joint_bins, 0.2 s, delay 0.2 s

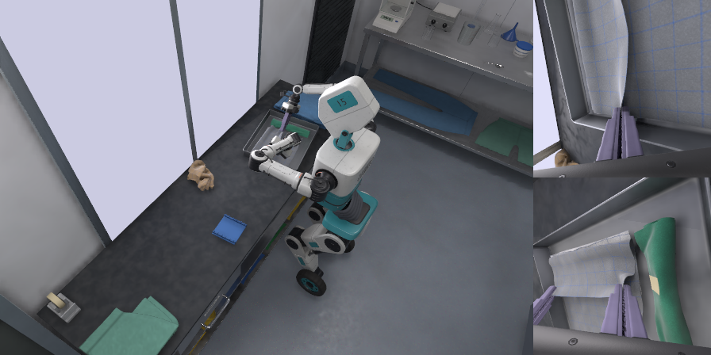R joints 91 51 -102 76 126 -69 26, 531 -224 45, -3 54 -84, -18 -83 -52, 2. L joints 91 10 -104 108 54 -90 25, 483 14 37, 57 12 -81, -79 -17 -58, 2. Torso joints 252. Base. Camera -290 1231 1639, 33 -53 -78, -81 -58 6

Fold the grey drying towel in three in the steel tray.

128 128 128 128 128 128 128 34 128 128 128 128 128 128 128 34 128 128 128 128
